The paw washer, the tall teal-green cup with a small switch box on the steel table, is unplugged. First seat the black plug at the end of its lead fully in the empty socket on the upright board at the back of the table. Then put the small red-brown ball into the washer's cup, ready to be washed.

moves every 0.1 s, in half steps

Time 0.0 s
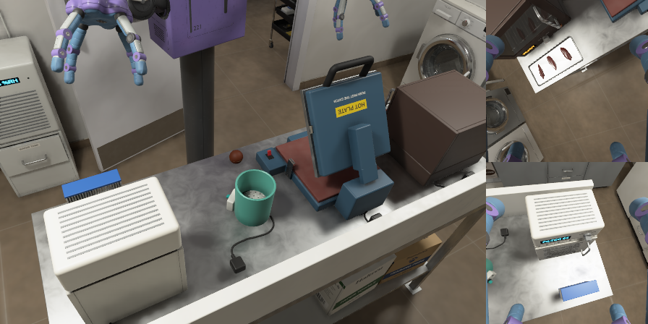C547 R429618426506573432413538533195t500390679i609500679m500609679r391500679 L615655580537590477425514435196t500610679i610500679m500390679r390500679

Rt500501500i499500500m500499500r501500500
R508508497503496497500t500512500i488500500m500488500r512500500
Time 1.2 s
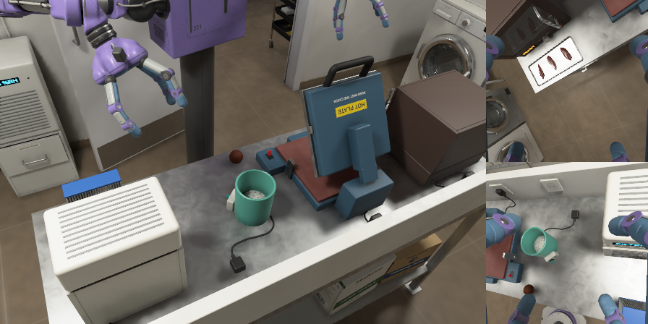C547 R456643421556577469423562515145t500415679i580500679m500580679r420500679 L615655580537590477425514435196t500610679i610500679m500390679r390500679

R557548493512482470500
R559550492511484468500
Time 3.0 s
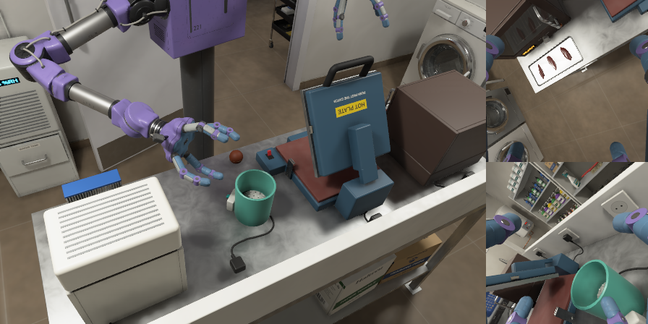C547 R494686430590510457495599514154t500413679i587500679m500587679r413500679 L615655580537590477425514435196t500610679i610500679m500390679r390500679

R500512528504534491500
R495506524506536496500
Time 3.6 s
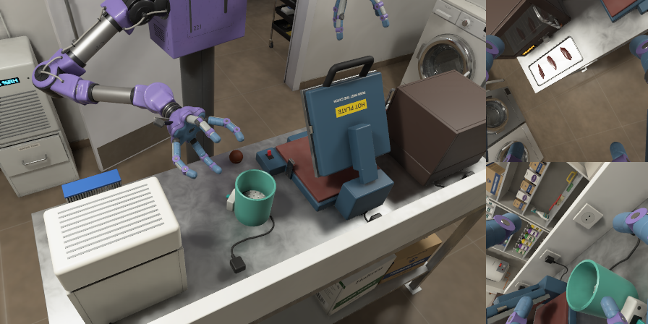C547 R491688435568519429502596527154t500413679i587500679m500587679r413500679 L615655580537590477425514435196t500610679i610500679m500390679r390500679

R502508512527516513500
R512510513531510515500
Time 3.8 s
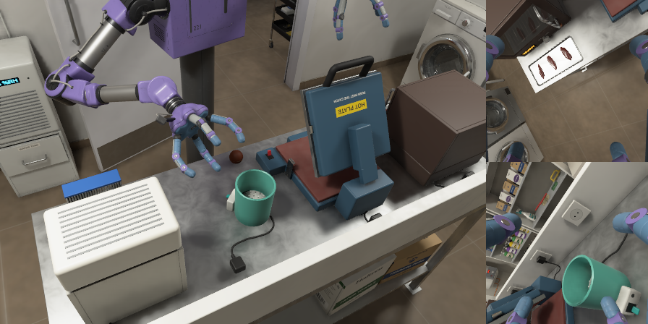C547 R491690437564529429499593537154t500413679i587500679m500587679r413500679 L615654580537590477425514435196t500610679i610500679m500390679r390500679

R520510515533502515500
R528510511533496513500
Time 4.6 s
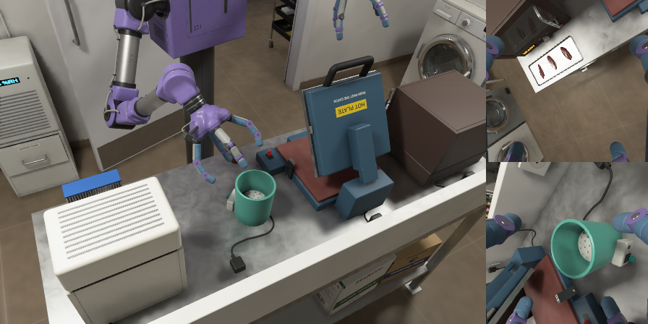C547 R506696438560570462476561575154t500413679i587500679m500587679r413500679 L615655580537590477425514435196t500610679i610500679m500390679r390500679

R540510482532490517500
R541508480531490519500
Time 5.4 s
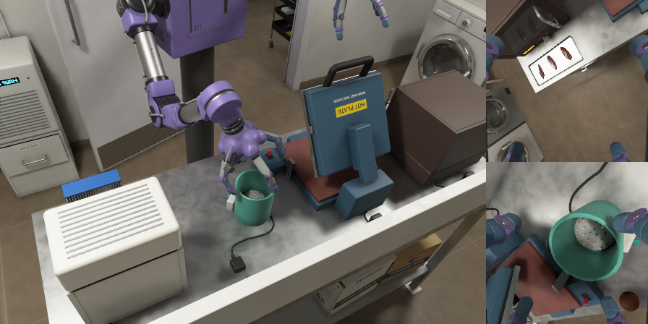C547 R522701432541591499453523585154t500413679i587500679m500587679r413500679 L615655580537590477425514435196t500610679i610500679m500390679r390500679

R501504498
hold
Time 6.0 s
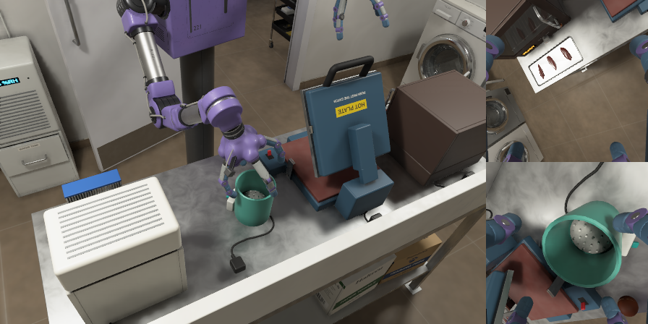C547 R522707433541591498453523585154t500413679i587500679m500587679r413500679 L615655580537590477425514435196t500610679i610500679m500390679r390500679

R499568502t500507500i494500500m500494500r506500500
R500566500
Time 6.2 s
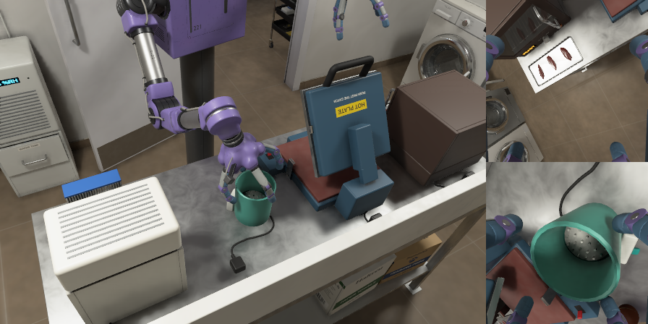C547 R521715433540591498453523585147t500417679i584500679m500584679r416500679 L615655580537590477425514435196t500610679i610500679m500390679r390500679

R500554500i494500500m500494500r506500500
R500542500i496500501m500496501r504500501
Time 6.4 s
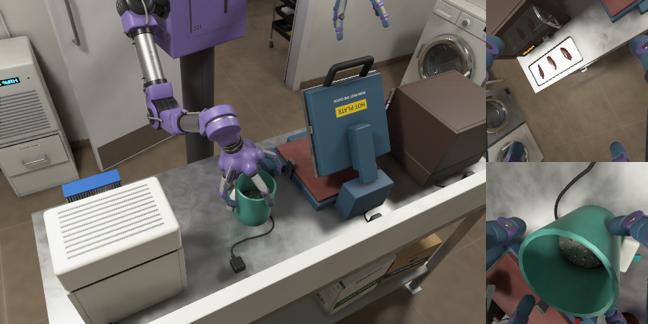C547 R522720433540591498453523585141t500420679i581500679m500581679r419500679 L615655580537590477425514435196t500610679i610500679m500390679r390500679

R499532502t500499500i498500500m500498500r502500500
R499518502t500498500i496500500m500496500r504500500
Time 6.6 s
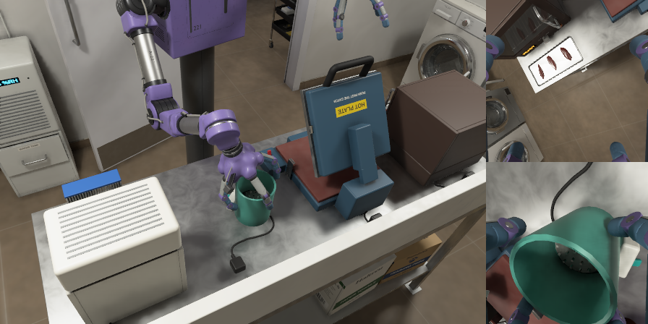C547 R521723433541591498453523585140t500420679i579500679m500579679r421500679 L615655580537590477425514435196t500610679i610500679m500390679r390500679

Rt500504500i489500500m500489500r510500500
Rt500501500i501500500m500501500r499500500
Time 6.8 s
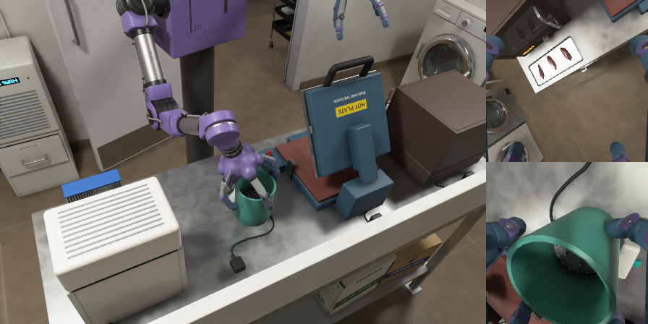C547 R521723433541591498453523585133t500421679i576500679m500574679r426500679 L615655580537590477425514435196t500610679i610500679m500390679r390500679

Rt500505500i501500500m500495500r505500500
R500498500t500511500m500488500r512500500
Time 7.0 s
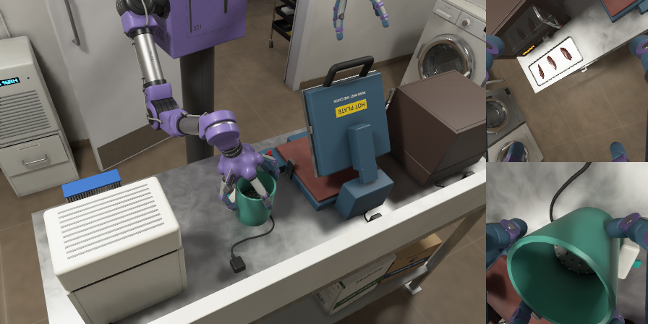C547 R521723433541591498453523585131t500423679i578500679m500574679r426500679 L615655580537590477425514435196t500610679i610500679m500390679r390500679

Rt500511500m500488500r512500500
Rt500511500m500489500r511500500
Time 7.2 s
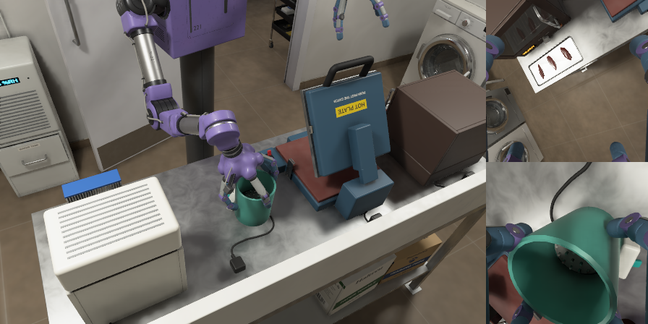C547 R522723433541591498453523585117t500430679i578500679m500566679r432500679 L615655580537590477425514435196t500610679i610500679m500390679r390500679

Rt500501500i497500500m500497500r503500500
Rt500506500i489500500m500490499r510499499
Rt500511499i481500499m499482497r517499497
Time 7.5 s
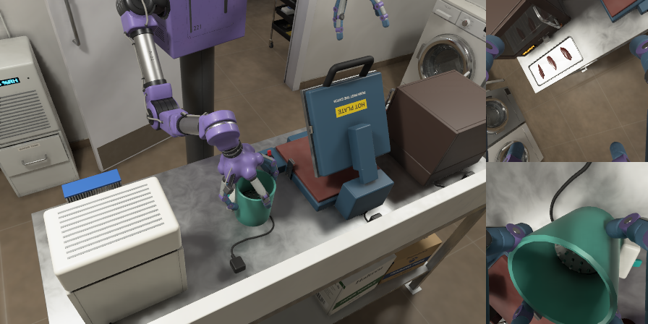C547 R521723433541591498453523585116t500430679i576500679m500566679r432500679 L615655580537590477425514435196t500610679i610500679m500390679r390500679

Rt500514498i480500498m499480496r520499496
Rt500513498
R500500500
Ri482500499r520499497
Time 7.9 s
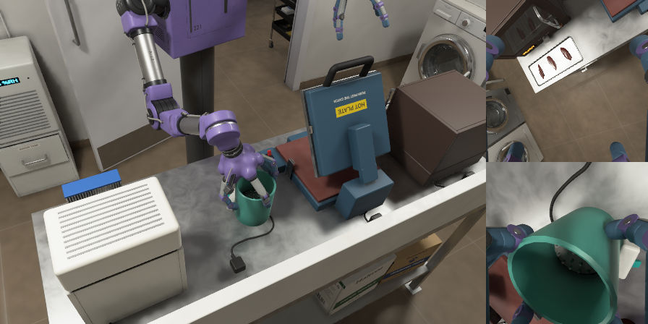C547 R521723433540592498453522585114t500431679i575500679m499565679r432500679 L615655580537590477425514435196t500610679i610500679m500390679r390500679

hold
hold
R504498501500506500500
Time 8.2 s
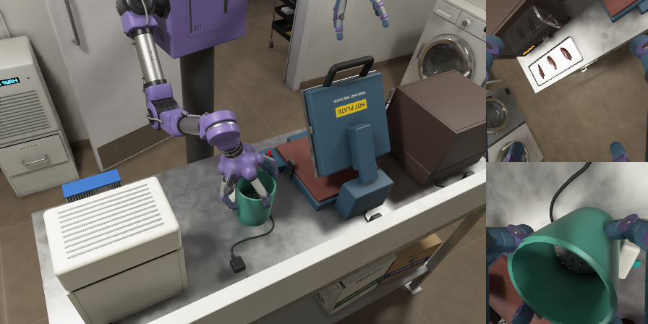C547 R522723433540592498453522585114t500431679i575500679m499565679r432500679 L615655580537590477425514435196t500610679i610500679m500390679r390500679

R508496501500510500500
R512496503499514497500
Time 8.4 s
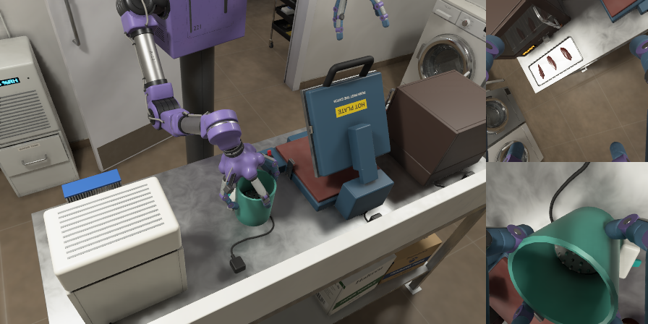C547 R522723433540592497456522587114t500432678i575500679m500566679r433501679 L615655580537590477425514435196t500610679i610500679m500390679r390500679

R514494503499518497500
R516492502500522500500
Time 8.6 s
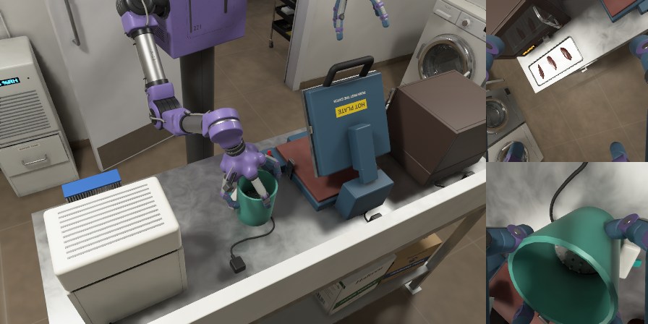C547 R523723433540592495461522589114t500432678i576500679m500566679r433501679 L615655580537590477425514435196t500610679i610500679m500390679r390500679

R520492504498524499500
R518492503498524499500
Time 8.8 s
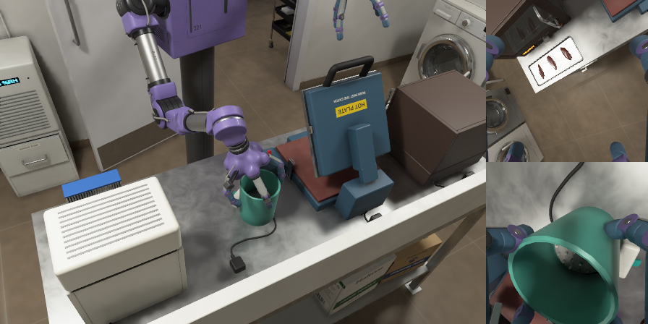C547 R526723433539592491469522593114t500432678i575500679m500566679r433501679 L615655580537590477425514435196t500610679i610500679m500390679r390500679

R520494504500526500500
R523490503500528500500
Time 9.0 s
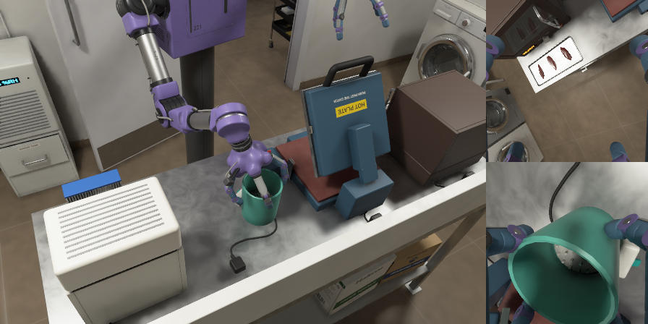C547 R528723433538592487478522595114t500432678i575500679m500566679r433501679 L615654580537590477425514435196t500610679i610500679m500390679r390500679

R524492505498528499500
R522494505498528499500t500511499i482502498m498480496
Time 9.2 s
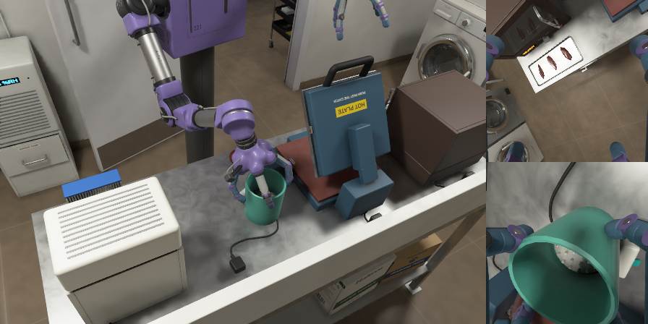C547 R530722434537591483489523597114t500432678i575500679m500566679r433501679 L615655580537590477425514435196t500610679i610500679m500390679r390500679

R522496505500530500500
R525496503500530500500
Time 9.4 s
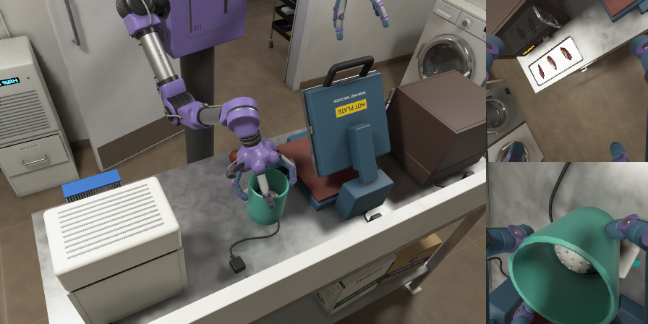C547 R533722434535591479500522597114t500432678i575500679m500566679r433501679 L615655580537590477425514435196t500610679i610500679m500390679r390500679

R526496504500530500500
R525496503500530500500
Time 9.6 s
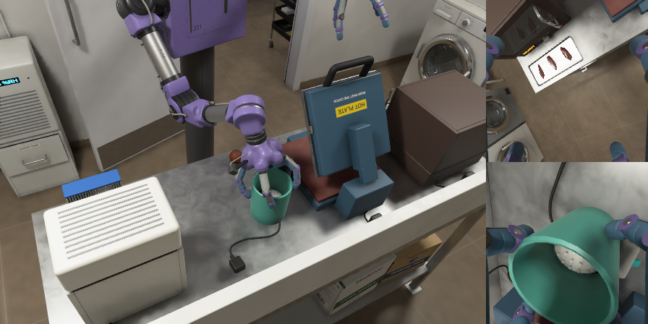C547 R535722434532591475511522597114t500432678i575500679m499566679r433501679 L615655580537590477425514435196t500610679i610500679m500390679r390500679

R524496505500530500500
R524496505497528501500
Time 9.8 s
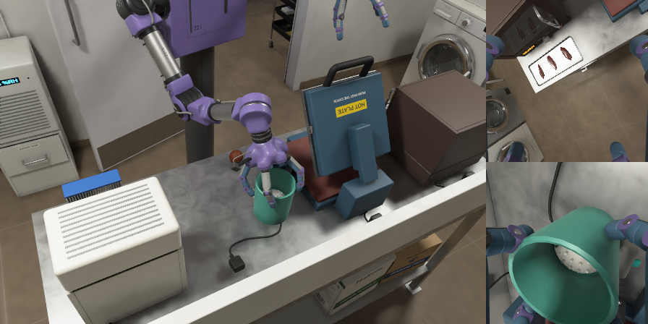C547 R538722434529591472522522595114t500432678i575500679m499566679r433501679 L615655580537590477425514435196t500610679i610500679m500390679r390500679

R522496505497526501500
R520496504500524500500
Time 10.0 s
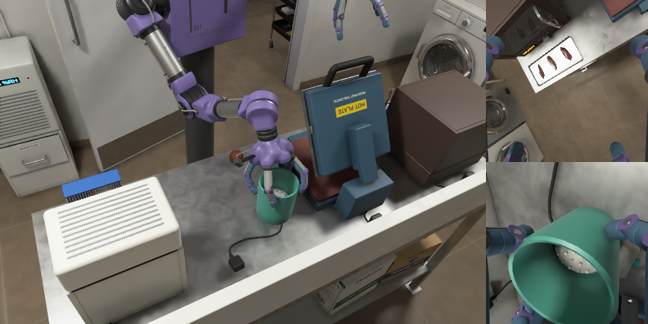C547 R540722434526591468531523592114t500432678i575501679m499566679r433501679 L615655580537590477425514435196t500610679i610500679m500390679r390500679

R518498503500524500500
R518498503500520500500
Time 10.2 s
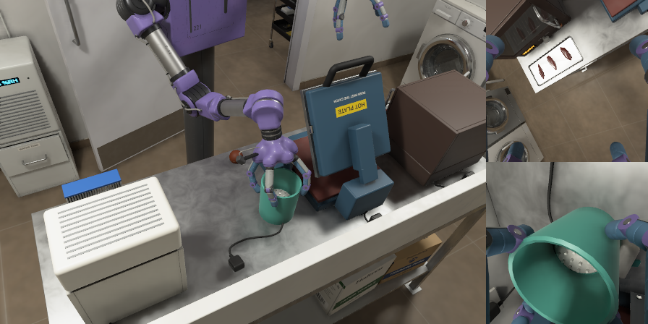C547 R542722434523591467539523589114t500432678i575500679m499566679r433501679 L615655580537590477425514435196t500610679i610500679m500390679r390500679

R516500504500518500500
R512500503500516500500
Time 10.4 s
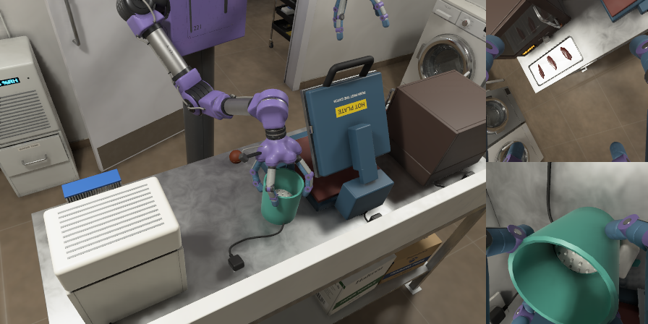C547 R544722435521591465545522586114t500432678i575500679m499566679r433501679 L615655580537590477425514435196t500610679i610500679m500390679r390500679

R510506502500512500500t500508499i486501499m499485497r515498498
R506504500500506500500t500503500i495501500m500495500r505499500
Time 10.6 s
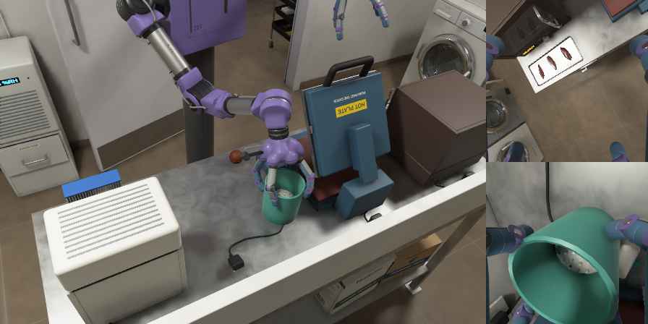C547 R545723435519591464550523584114t500432678i575500679m499566679r433501679 L615655580537590477425514435196t500610679i610500679m500390679r390500679

Rt500499500i501500500m500501500r499500500
Rt500497500i503500500m500503500r497500500
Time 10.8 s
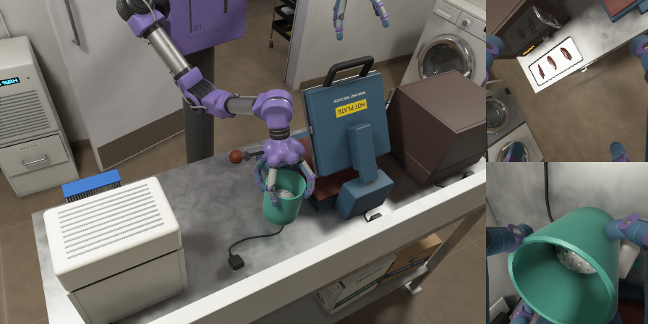C547 R545723435519592464550522584116t500431679i576500679m499566679r432501679 L615655580537590477425514435196t500610679i610500679m500390679r390500679

Rt500496500i505500500m500505500r496500500
Rt500486500i514500500m501517500r485500500
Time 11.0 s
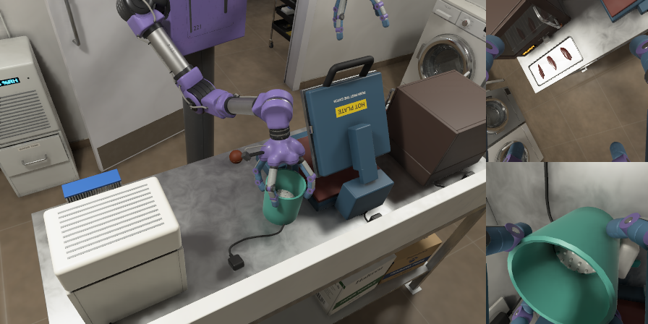C547 R545723435519592464550522584121t500428679i578500679m499569679r429501679 L615655580537590477425514435196t500610679i610500679m500390679r390500679

R499500502t500485500i510500500m501515500
Rt500491500i503500500m500510499r491499499
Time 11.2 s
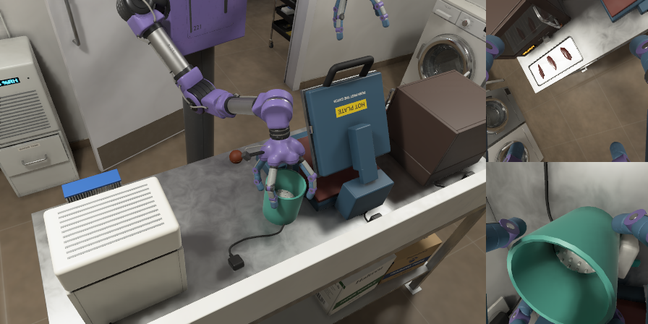C547 R545723435519591464550522584143t500417679i587500679m500580679r419501680 L615655580537590477425514435196t500610679i610500679m500390679r390500679

Rt500499500i496500500r498499499
Rt500502500
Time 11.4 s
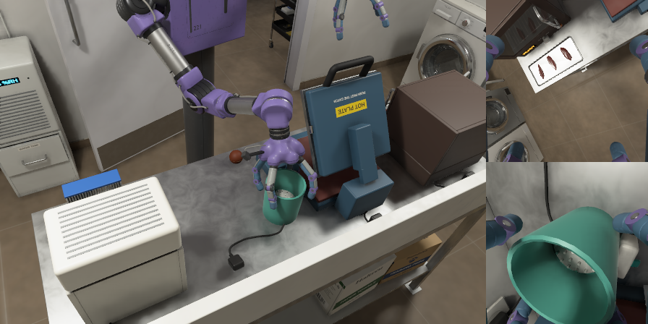C547 R545723435519591464550522584148t500415679i586500679m500583679r417500679 L615655580537590477425514435196t500610679i610500679m500390679r390500679

Rt500502500
hold
hold
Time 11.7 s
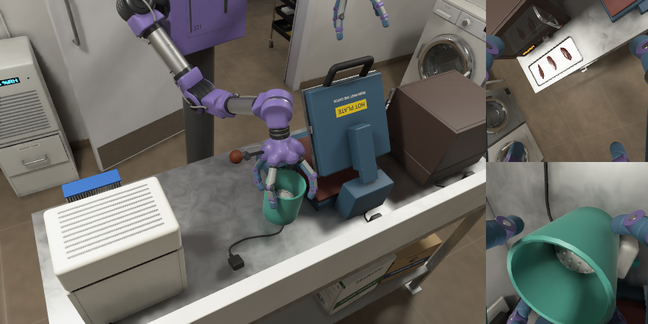C547 R545723435519591464550522584147t500417679i583500679m500583678r417500679 L615655580537590477425514435196t500610679i610500679m500390679r390500679

R500474500
R500446500t500505500i494500500m500493500r506500500
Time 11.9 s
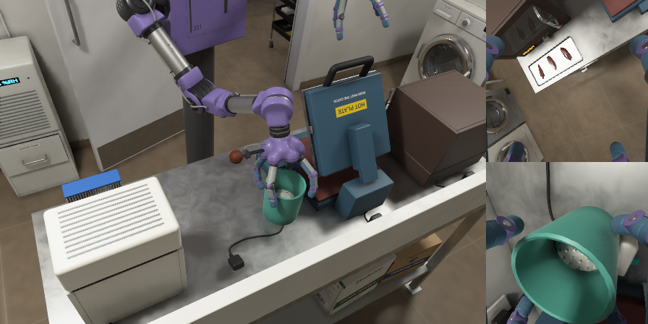C547 R545719435519591464550523584146t500417679i583500679m500583678r417500679 L615655580537590477425514435196t500610679i610500679m500390679r390500679

R501418498t500511500i488500500m500487500r512500500
R496410488500498500500t500510500i488500500m500487500r513500500
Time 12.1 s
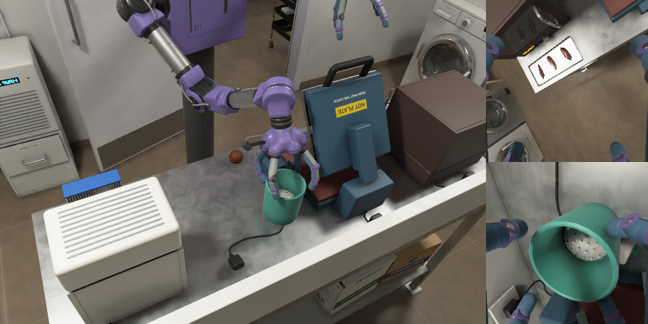C547 R545710435519591464550523584130t500425679i577500679m500575678r425500679 L615655580537590477425514435196t500610679i610500679m500390679r390500679

R481426456504492501500t500507500i488500500m500487500r512500500
R466452424506484502500t500504500i501500500m500488500r512500500
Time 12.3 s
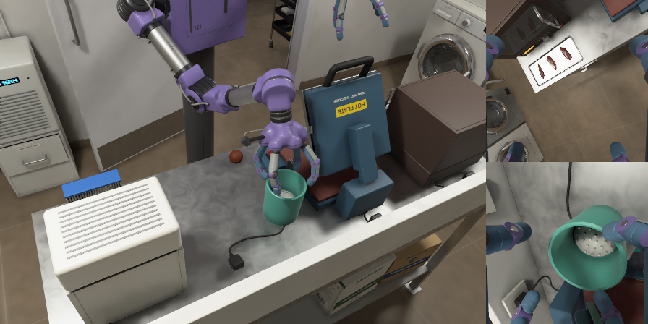C547 R543703429520592466546522586119t500428679i570500679m500567678r432500679 L615655580537590477425514435196t500610679i610500679m500390679r390500679

R451476407507478503500t500508500i506500500m500488500r512500500
R445490407508476501500t500511500m500488500r512500500
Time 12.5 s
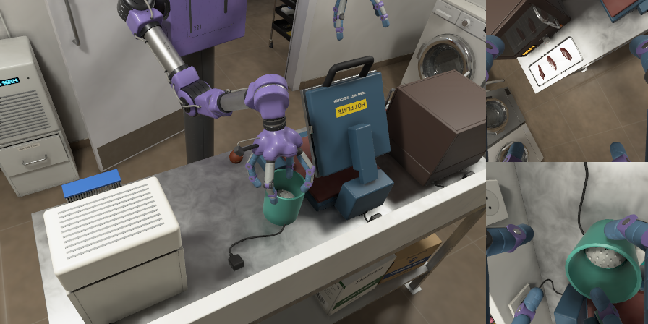C547 R537701419521593470539520590107t500433679i576500679m500560679r439500679 L615655580537590477425514435196t500610679i610500679m500390679r390500679

R440502409508476501500t500512500m500488500r512500500
R439514411507476503500t500512500m500489500r512500500
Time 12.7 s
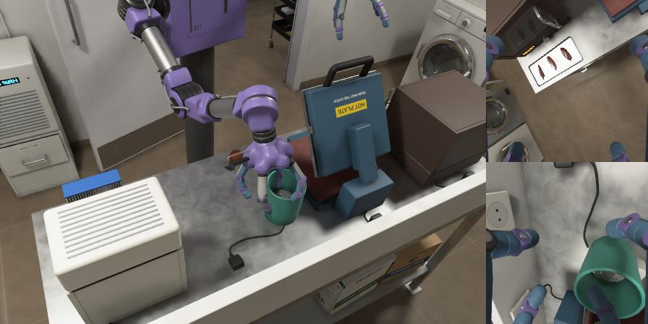C547 R531702410523594476530517594092t500441679i577500679m500553679r446500679 L615654580537590477425514435196t500610679i610500679m500390679r390500679

R437526416506476502500t500512500m500489500r512500500
R436538423506476502500t500512500m500490500r511500500
